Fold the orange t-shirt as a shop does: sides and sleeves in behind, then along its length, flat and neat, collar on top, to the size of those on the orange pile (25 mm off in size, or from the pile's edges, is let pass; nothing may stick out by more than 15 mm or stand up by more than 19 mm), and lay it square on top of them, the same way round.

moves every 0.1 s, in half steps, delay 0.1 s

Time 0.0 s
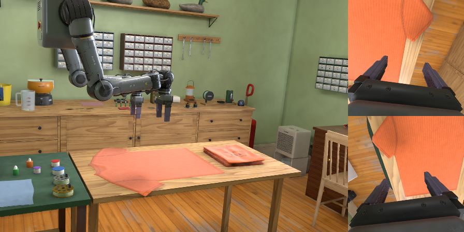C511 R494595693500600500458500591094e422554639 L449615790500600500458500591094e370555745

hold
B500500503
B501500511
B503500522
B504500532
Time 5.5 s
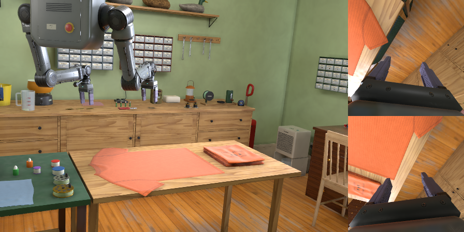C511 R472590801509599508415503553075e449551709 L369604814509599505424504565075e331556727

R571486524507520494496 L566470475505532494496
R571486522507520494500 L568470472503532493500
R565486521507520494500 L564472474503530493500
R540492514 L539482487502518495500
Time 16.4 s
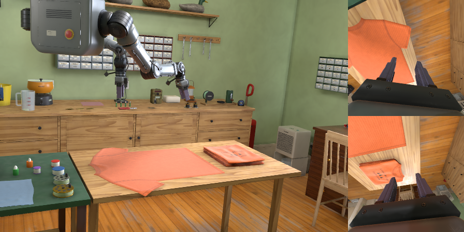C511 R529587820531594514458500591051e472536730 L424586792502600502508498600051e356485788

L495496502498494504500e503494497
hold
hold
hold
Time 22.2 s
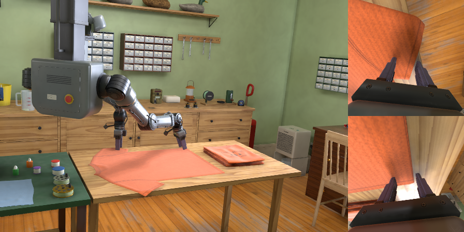C511 R530671820531594514458500591051e472609732 L424671793500600500508500600051e360566785

hold
hold
hold
R500504500 L500502500
R502506501 L500504500
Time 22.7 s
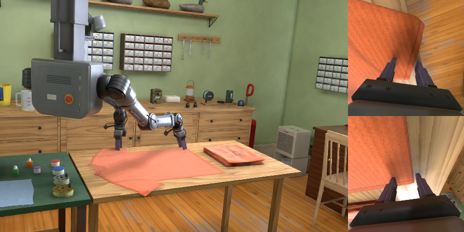C511 R530671820531594514458500591051e472609732 L424671793500600500508500600051e360566785

R502508501
R502510501 L500504500
hold
L498504499
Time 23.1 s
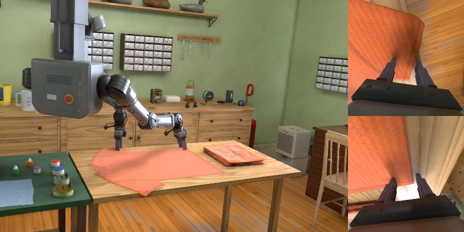C511 R531671820531594514458500591051e472608733 L424672793500600500508500600051e360566785

hold
L498502499
hold
L499504497
hold
R501510498500500500496 L498504499500500500496
R502510496 L499504497
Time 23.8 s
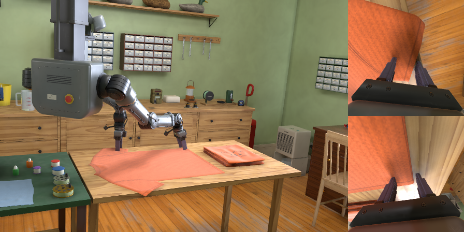C511 R531671821531594514458500591051e472608733 L424672793500600500508500600051e360567785

R501508494502498501490 L498504495500500500491
R502508492 L499504493
R501510494502500501495 L499504493500500500494
R502510492 L497506492
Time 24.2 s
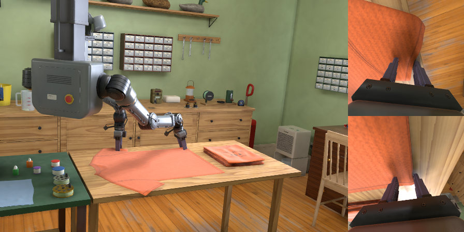C511 R531671820531594514458500591041e473609732 L424673793500600500508500600042e360567785

R502510492500500500495 L497506492500500500496
R502512490 L497506492
R500512491500500500495 L497506492502500501494
R501512487 L498506490
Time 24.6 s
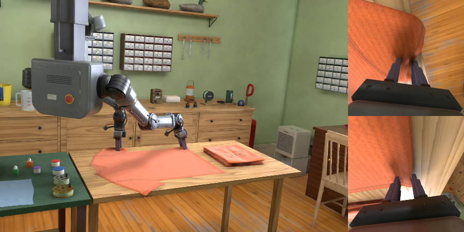C511 R532671819531594514458500591031e473609732 L424673792500600499508501600031e360567785

R501512489500500500495 L497506492500502500496
R501512487 L498506490
R501512489499500502495 L497506492500500500494
R501512487 L496508489
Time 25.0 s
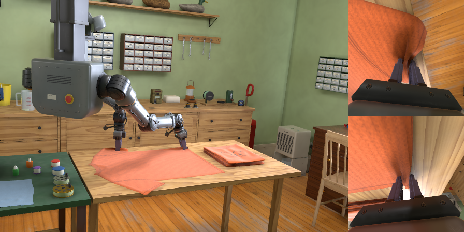C511 R532671819532594515458500591021e473610731 L424673791500600500509500600021e360567785

R501512489500500500495 L497506492500500500496
R501512487 L496506489
R501514489499500502497 L498506490500500500496
R501512487 L498506490
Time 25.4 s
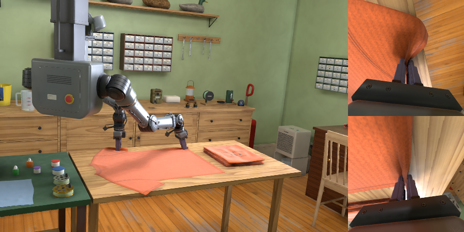C511 R533671818532594515458500591011e473611730 L424673789500600500509500600011e359567785

R501512489 L498506490
R501512487 L496506489
R502514486 L496506489
L498506490
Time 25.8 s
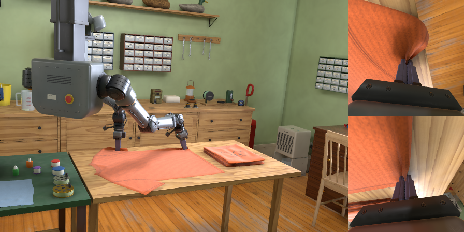C511 R533671817531594515458499591007e473612729 L424672788501600500508500600006e359567785

R501512489498500499500
hold
R500514491
L498508495
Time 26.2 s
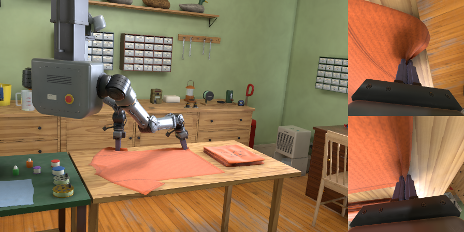C511 R533671816531594515458500591007e473612729 L424672788500600500508500600006e359567785

hold
L498506495
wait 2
R500508491 L498496495501498498500
R500504491497500501500 L499486493501496498500
R499498493497500501495 L500476496501496498500
R500492496 L502470496500494496500
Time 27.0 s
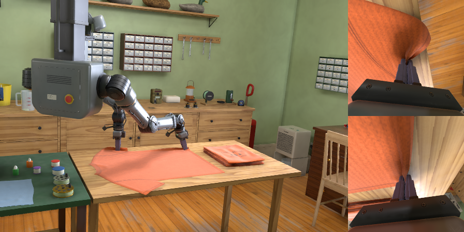C511 R533671816531594514458500591006e473612729 L424671787501600500507500600006e358567786

R502486496 L502468495500494496500
R502486496 L503466493500494496500
R504484495 L504466491498494495500
R502484495 L506466487499492493500
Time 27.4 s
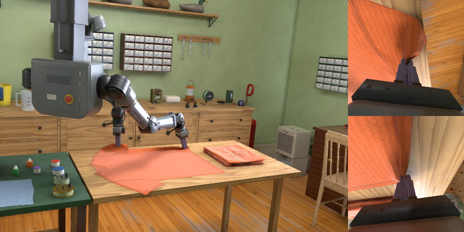C511 R533669815531594514458501591003e474613728 L424664786505600500502500600006e355563788

R502482495 L507464484501492494500
R504482491 L509462480498492495500
R505482489 L511462476498492495500
R505484489 L512464475499492493500e496480505
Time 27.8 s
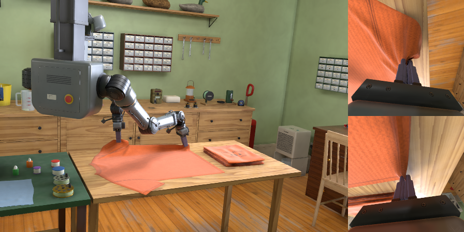C511 R534665813531594514458501591003e474613726 L426656782509600500497500600006e351560790

R506484487 L514466469499490493500
R508484486 L515466467499490493500
R509486484 L517468462497490492500
R507486484 L518472460497490492500
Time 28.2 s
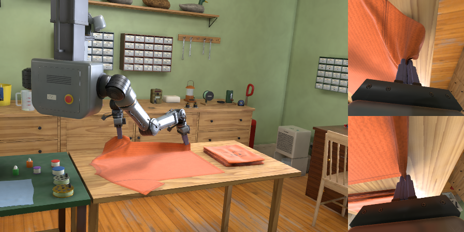C511 R535661811531594514458501591003e475615724 L429648776515599500489501599006e350556790

R506488481 L520474456497490492500
R509488480 L522476453497490492500
R511490481 L522480451499490493500
R509492480 L523486449499490493500
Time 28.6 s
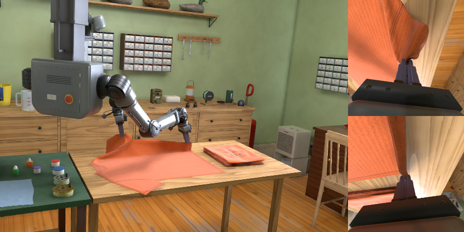C511 R537658806531594514458501591003e476617721 L433642766521598500482504598006e352556790

R510496478 L524490447497490492500
R511496476 L524492447496490494500
R511498476 L524496447495490496500
R512500479 L524502447497490497500
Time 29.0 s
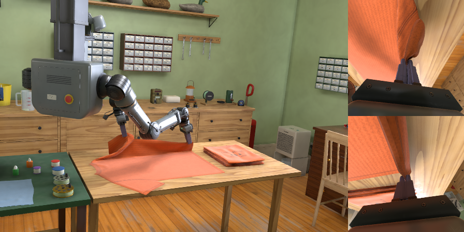C511 R540657802531594514458501591003e476619718 L438639755526597500474507596006e357558787

R510502478 L524508447498490499500e539504478
R510504478 L523510449497490501500
R509506480 L522514451497490501500
R509508480 L522518453496492498500
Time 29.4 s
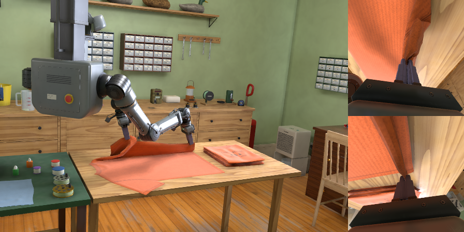C511 R542657797531594514458501591003e476620714 L444640743527596500467509594006e365559782

R508510482 L520522456496492498500
R507512484 L518526460498490499500
R507512484 L517528462497490501500
R507512485 L515530463497492501500
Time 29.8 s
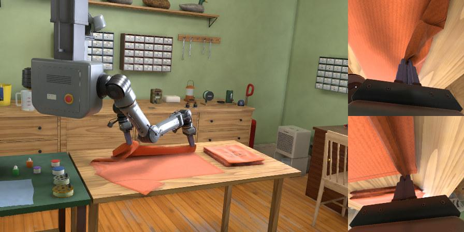C511 R544659793531594514458501591003e476622712 L448645733527596500460511591006e373564777

R506514487 L514530469498492499500
R505514489 L512532473498492499500
R504516491 L510532478498492499500
R504516491 L509532480498492499500e509542480
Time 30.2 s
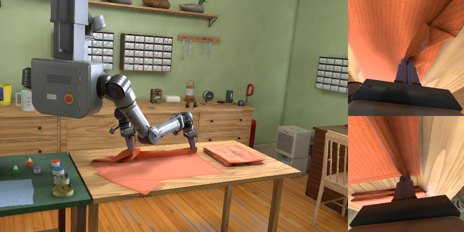C511 R545662790531594514458501591003e476623710 L452652726527596500454513588006e378569771

R503514493 L507534484497492501500e499562482
R501514494 L505534485497492501500e492566483
R502514496 L505532489498494499500e492554483
R502514496 L503532493498494499500e494542484
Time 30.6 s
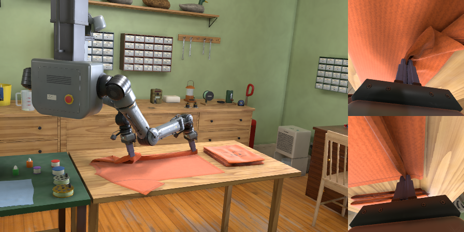C511 R546665788531594514458501591003e475625709 L453659722527596500449514585006e378580767

R502512496 L502530495498494499500e497530488
R501512498 L502526496498494499500e498522490
R501512498 L502524496498496499500
R500510500 L501522498500496500500
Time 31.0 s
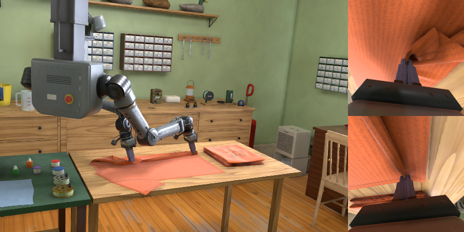C511 R546668787531594514458501591003e475625708 L454666721527596500445516582006e377588764

R500506500 L500512500
hold
hold
L500500500
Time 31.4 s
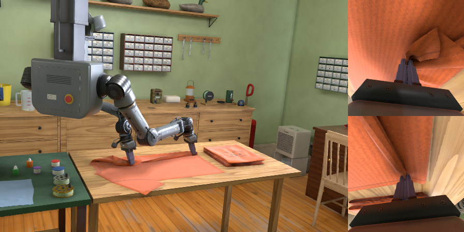C511 R546669787531594514458501591003e474625708 L454669721527596500444516581006e377589763

hold
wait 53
R502500496500500500510 L500500500500500500504
R503500493500500500514 L500500500500500500511
R504502491
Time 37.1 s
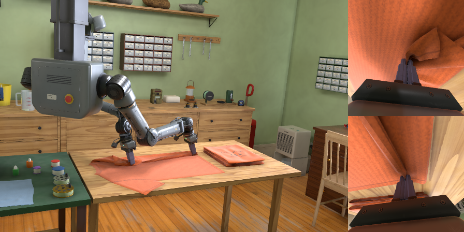C511 R547669787531594514458501591003e474625708 L454669721527596500444516581006e377589763

R505500489500500500516 L500500500500500500515
R504500491 L500498500
R504500491500500500508 L500498500500500500509
R504500491
